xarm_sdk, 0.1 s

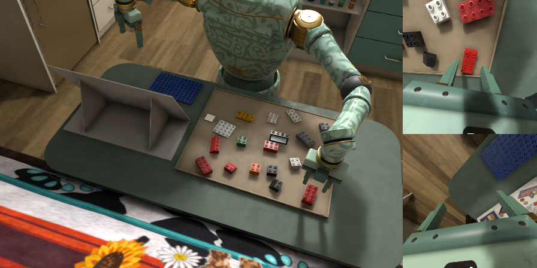R 455 -332 183, 0 0 -100, 35 94 0, 110. L 648 483 72, -1 0 -100, -2 100 0, 48. Base. Camera 1303 443 957, -56 -31 -77, -50 87 2
right.set_servo_cartesian([455.3, -331.7, 183.1, -180.0, 0.2, 159.8])
right.set_gripper_position(850)
left.set_servo_cartesian([648.4, 483.3, 71.8, -180.0, -0.6, -179.0])
left.set_gripper_position(371)
base.move(0.0, 0.0, 0.0)

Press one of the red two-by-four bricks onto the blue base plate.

right.set_servo_cartesian([454.8, -331.8, 183.5, -180.0, 0.2, 159.8])
left.set_servo_cartesian([660.6, 485.3, 60.3, -180.6, 0.2, -179.0])
base.move(0.2, 0.0, 0.0)
